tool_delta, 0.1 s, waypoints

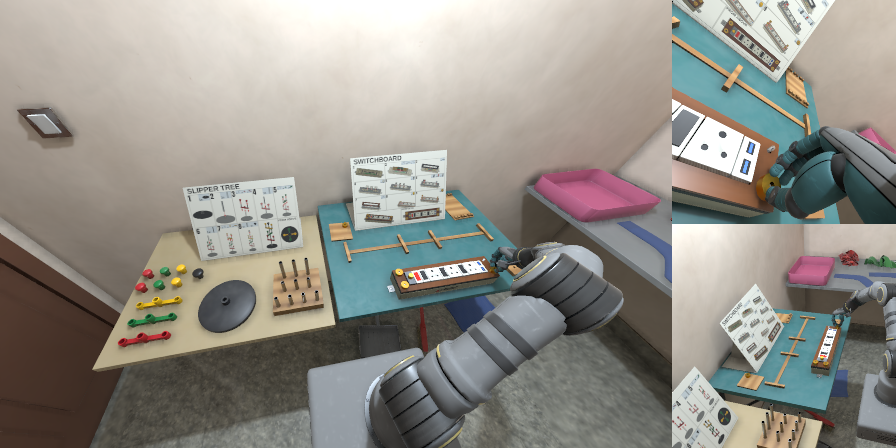R 533 622 439, 0 100 0, 24 0 97, 9, tips 11 29 104, 20 50 105, 5 51 105. Base. Head -10 44. Camera 695, 0 69 72, 100 0 0

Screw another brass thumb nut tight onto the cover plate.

R501498504500500560491t503510497i499494498m500494498 B500501500 E503501
